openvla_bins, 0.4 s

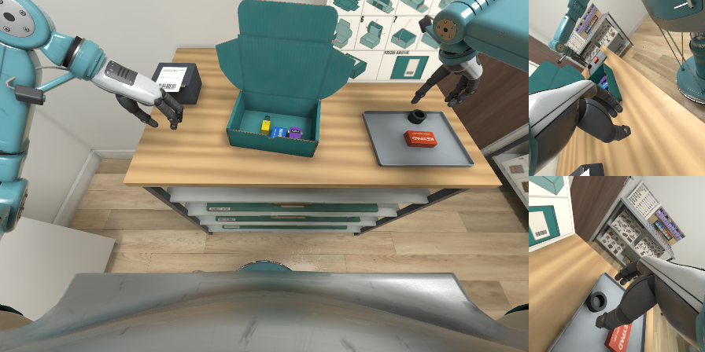R 466 -211 511, 0 47 88, 100 1 -1, 78, tips 15 0 124, 21 93 125, 4 94 125. L -232 -122 427, 0 39 92, -100 -1 0, 29, tips 15 -25 125, 21 -69 125, 4 -69 125. Base. Head 0 62. Camera 432, 0 -47 -88

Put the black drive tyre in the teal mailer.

128 135 142 127 127 128 190 128 133 128 128 124 128 128 124 128 128 128 128 128 128 128 77 128 128 128 128 128 128 128 128 128 128 128 128 128 128
